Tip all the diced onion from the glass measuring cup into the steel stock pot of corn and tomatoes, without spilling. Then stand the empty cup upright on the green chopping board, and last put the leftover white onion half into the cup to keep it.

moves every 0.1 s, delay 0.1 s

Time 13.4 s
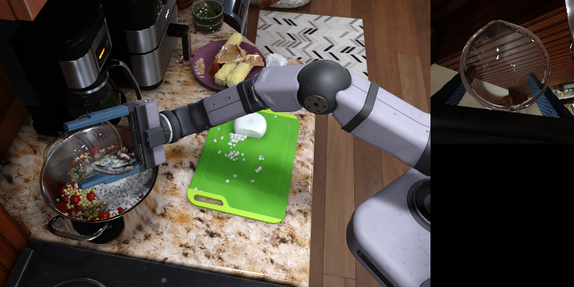C553 R437657363423473442512583446102e546628380

R520507508516496501500
R521508508518496501500
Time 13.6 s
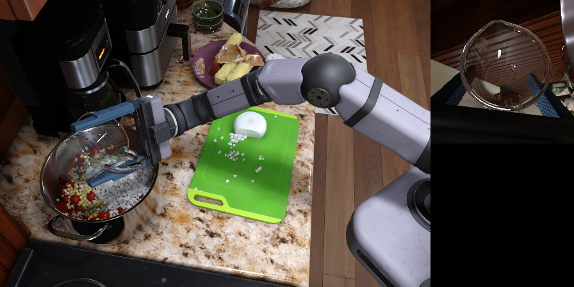C553 R440659365424479438512588455102e548626383

R522508508518495501500
R522508508518495501500
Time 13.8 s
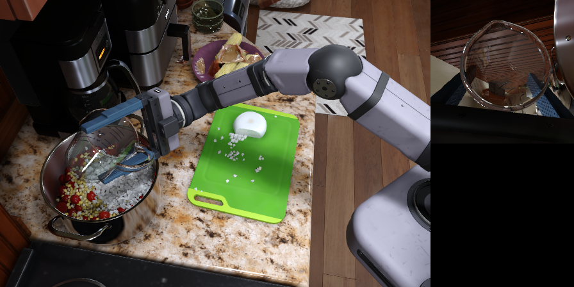C553 R445661367426488433513594468102e551624385

R521508509518495502500
R521508509518496502500
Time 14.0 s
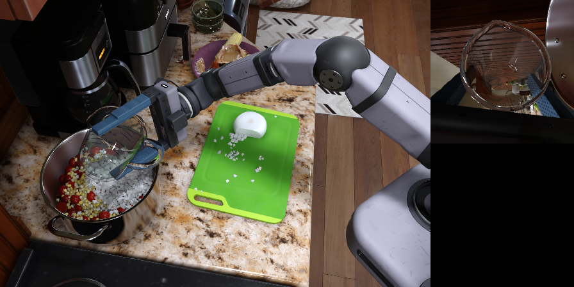C553 R450663369429497430513597482102e554621387

R521508509518496501500
R522508510518496501500
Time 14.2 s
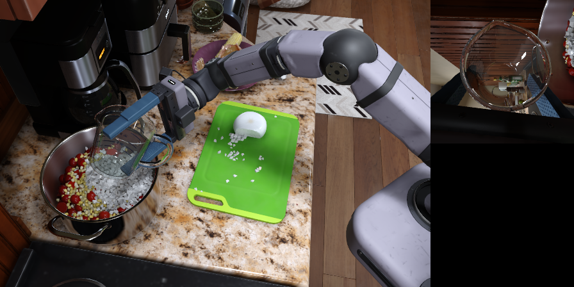C553 R454665371431506427512599497102e556618388

R522509510518495501500
R521509511517495501500
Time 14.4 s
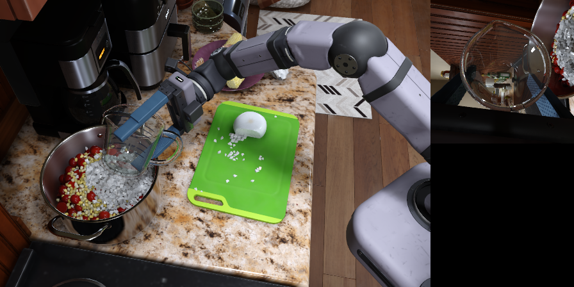C553 R459667373434516427512599511102e559614388

R521509510517495501500
R522508511518496501500
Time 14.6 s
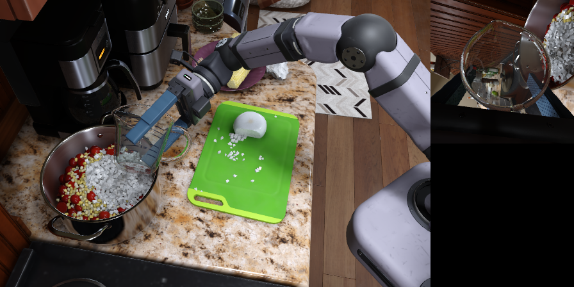C553 R463669375436525427510596525102e561612388

R522508511518496501500
R521508511518495501500
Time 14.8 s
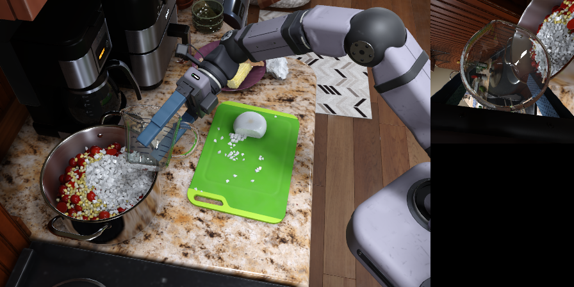C553 R468672378438535430509592538102e564608388

R521510512518495501500
R521511512518496501500
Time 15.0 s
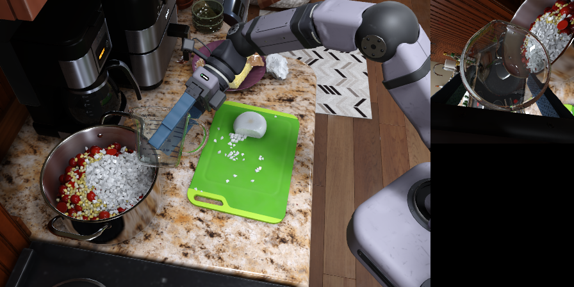C553 R473674380440544433506586551102e567605386

R522512511518496501500
R522513512518495501500
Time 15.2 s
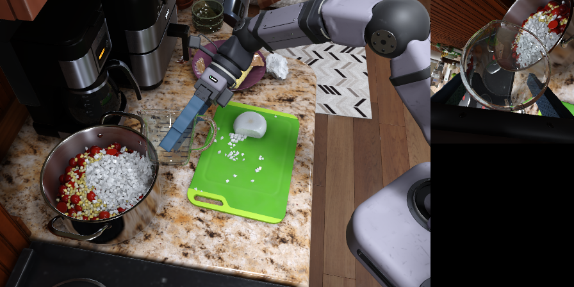C553 R477677383442553438504578562102e570601385

R521514513518495501500
R521516513518496501500
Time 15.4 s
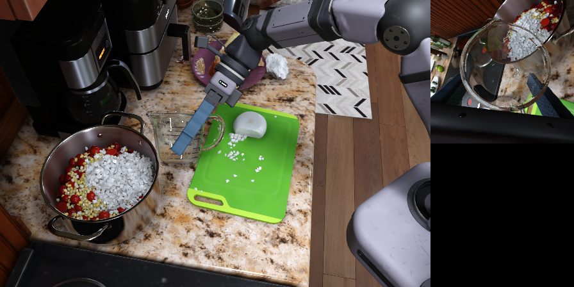C553 R482680385444561444501568573102e573598383

R521517513518496501500
R521518513518495501500
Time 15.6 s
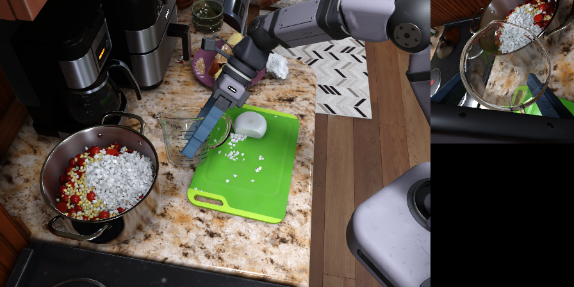C553 R486684388445567451498558582102e576596381

R521519513518495500500
R521521513518496500500
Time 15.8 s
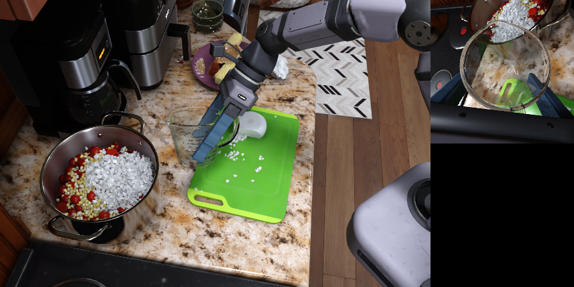C553 R491688391445573459494545589102e578593379

R521522513518496501500
R521524513518495501500
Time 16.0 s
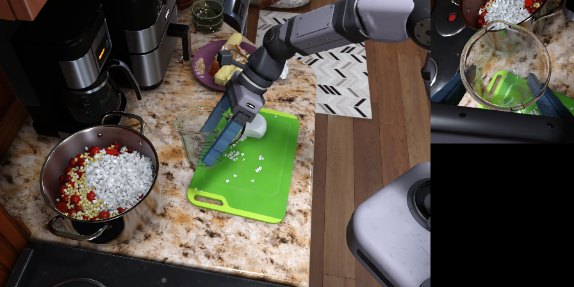C553 R495693394446578468491533594102e580592377

R520527513517496501500
R517530511515496501500
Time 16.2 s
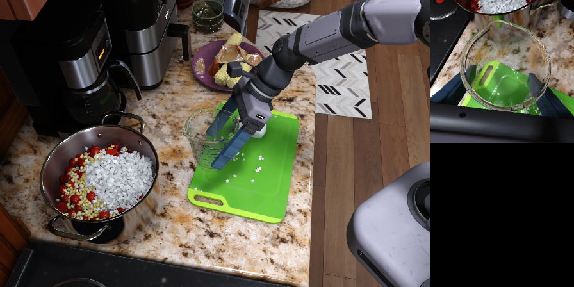C553 R500699397446581477488519597102e582590376

R513530508511497500500
R509525505507498499500
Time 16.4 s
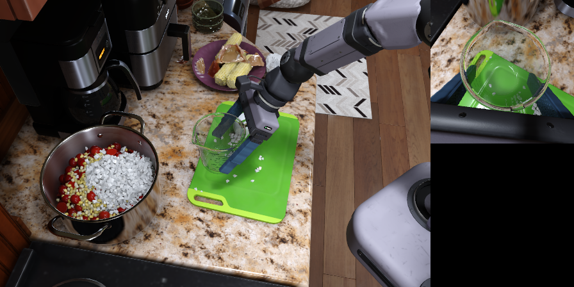C553 R504706400446583486485507599102e582591376

R505519502504499500500
R503514500
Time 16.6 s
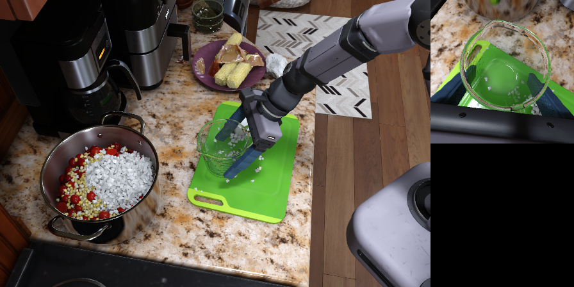C553 R505712401447584490484502599102e580592378

R502510500
R501504500500500500500
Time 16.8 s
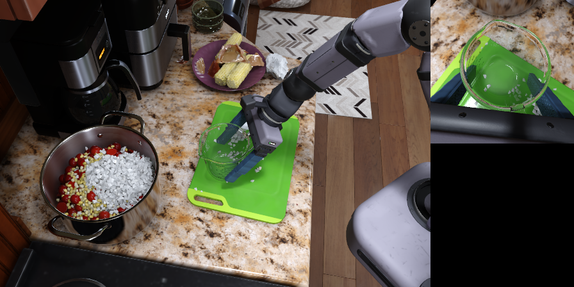C553 R506716401447584491483500599102e578593379

hold
hold
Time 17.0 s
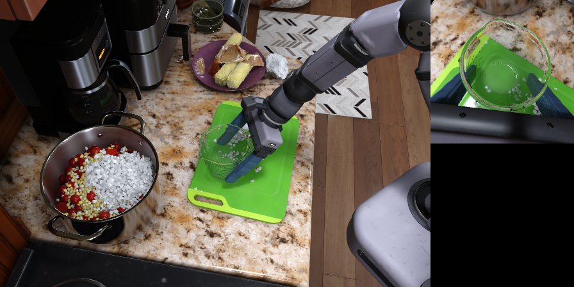C553 R506716401446584491483500599102e578594380

hold
hold
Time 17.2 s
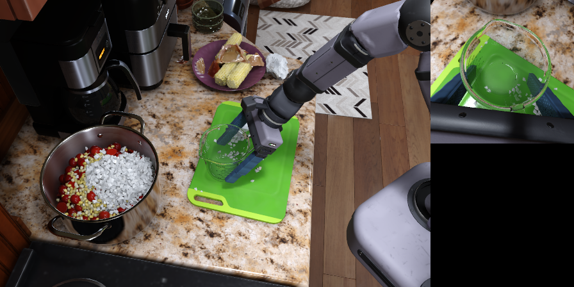C553 R506716401446584491483500599102e578594380

hold
R500499500500500500500
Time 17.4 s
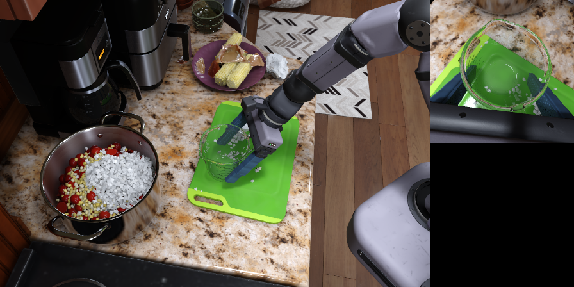C553 R506716401446584491483500599102e578594380

hold
hold
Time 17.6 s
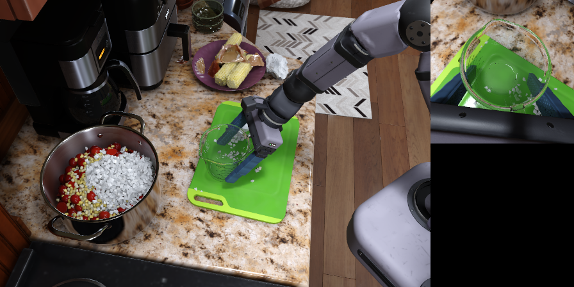C553 R506716401446584491483500599102e578594380

hold
hold
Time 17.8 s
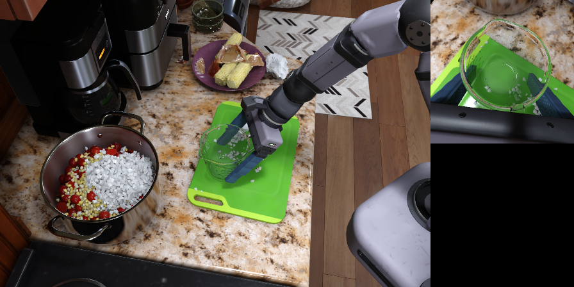C553 R506716401446584491483500599102e578594380

hold
hold
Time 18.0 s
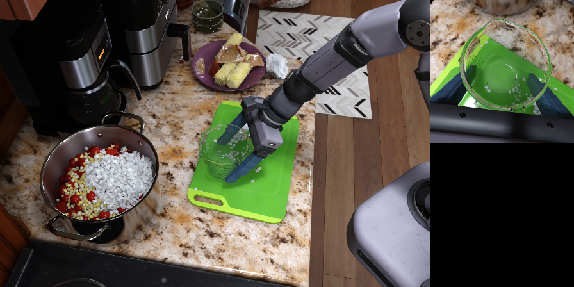C553 R506716401446584491483500599102e578594380

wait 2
R500500500500500500526
hold
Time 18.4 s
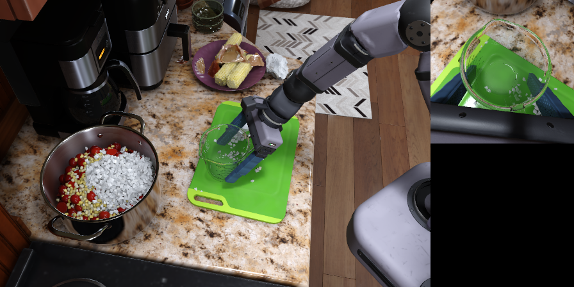C553 R506716401446584491483500599102e578594380

hold
hold
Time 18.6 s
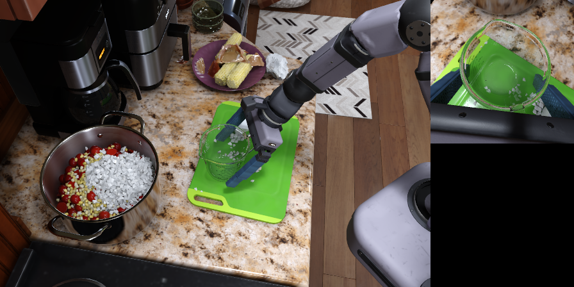C553 R506716401446584491483500599128e578594380

R501499500
R504496500500500499500
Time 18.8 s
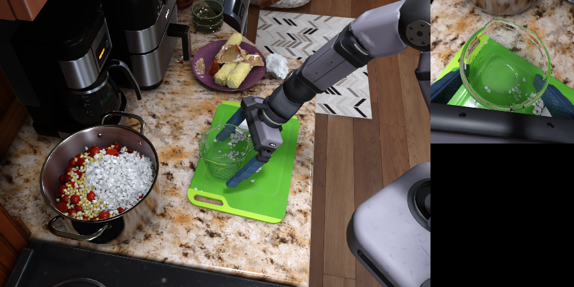C553 R506716401446584491483500599128e578594380

R508490500
R513480502501500499500
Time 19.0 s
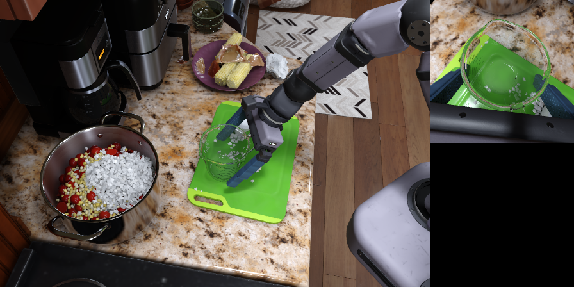C553 R507715401447584491483500599128e579593379

R518469503501500498500
R522460503500500498500
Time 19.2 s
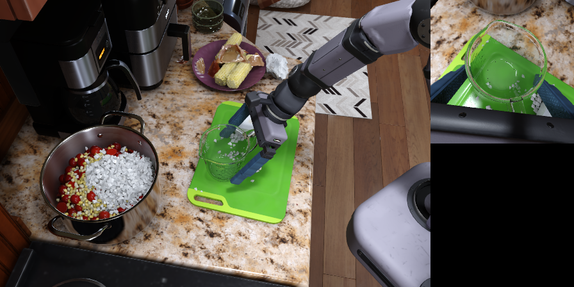C553 R509711402447584491483500599128e582591377

R525456506500501497500
R527457511500503496500
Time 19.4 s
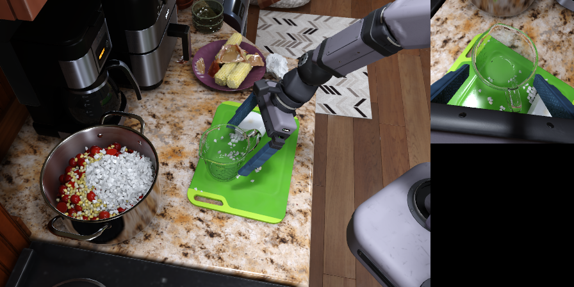C553 R514702403448585492483500599128e589587372

R524465521499506496489
R516484535497511495500
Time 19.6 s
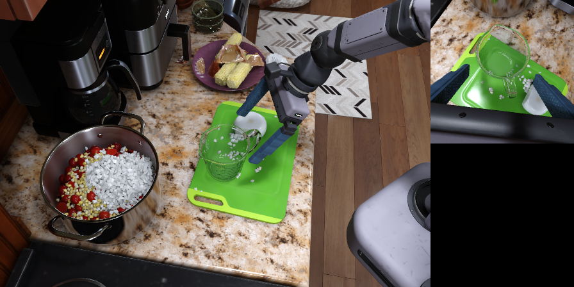C553 R520693405450586493485500599128e596583367

R508501545496516494488
R503510549496518493500
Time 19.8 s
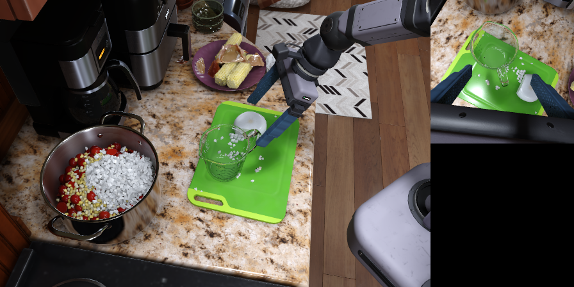C553 R524688412452588495493502600117e598583367

R501516546497517494494
R502527538498514496500
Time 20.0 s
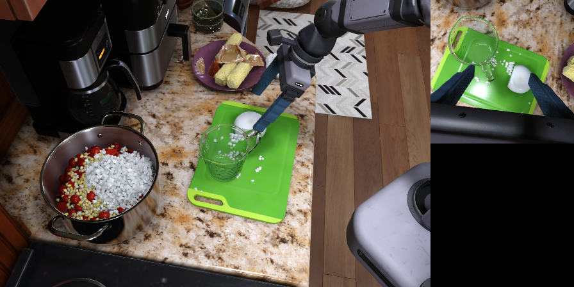C553 R524690423457590498507506600107e595585372

R501534528499510497500
R500534517499506498500
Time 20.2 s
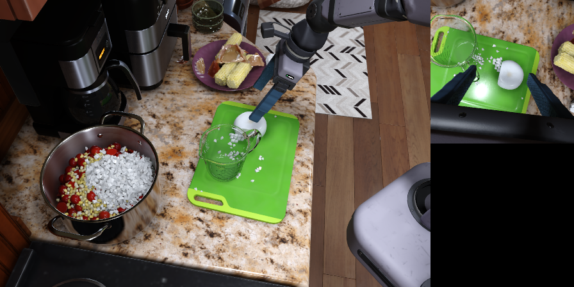C553 R525696431460592500518507598101e591588379

R500529508500503499500
R501523504501502500500
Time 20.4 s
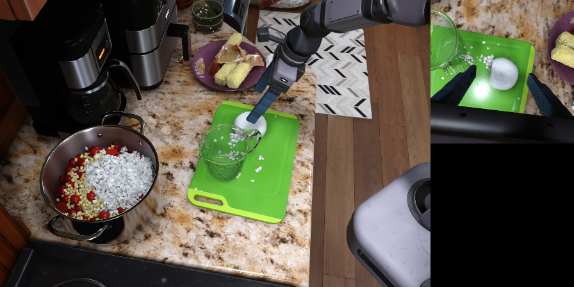C553 R525703435462592501523508597101e587592384

R501516502
R500508501
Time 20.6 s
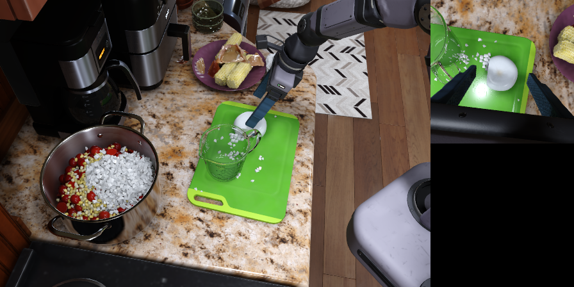C553 R525709436462592502524508597101e586594387

hold
hold
